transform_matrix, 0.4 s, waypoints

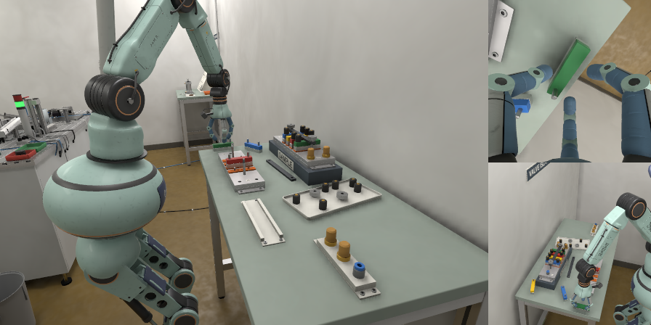R 318 316 52, 0 0 -100, -1 100 0, 49, tips 0 -32 146, 28 16 147, -28 16 146. Base. Camera 125 -886 390, 22 91 -35, 97 -25 -4
matrix: -1.000 -0.013 -0.005 0.318 -0.013 1.000 -0.002 0.316 0.005 -0.002 -1.000 0.052; gripper: 0.049; thumb: 0.000 -0.032 0.146; index: 0.028 0.016 0.147; middle: -0.028 0.016 0.146
base: 0.000 0.000 0.000

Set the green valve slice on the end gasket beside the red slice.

matrix: -1.000 -0.005 0.004 0.317 -0.005 1.000 0.006 0.317 -0.004 0.006 -1.000 0.031
